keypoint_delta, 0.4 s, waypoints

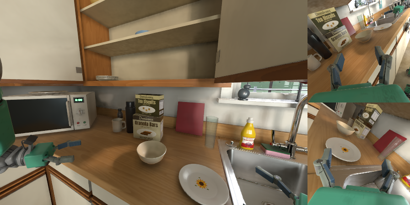R 286 296 261, -58 7 81, 76 -31 57, 116. L -327 270 393, 94 8 35, 33 15 -93, 79. Base. Camera 379, 0 17 99, 100 0 0

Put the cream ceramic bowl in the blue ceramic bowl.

R501500500499501500499501500 L604459512484512457541503421 B500500500
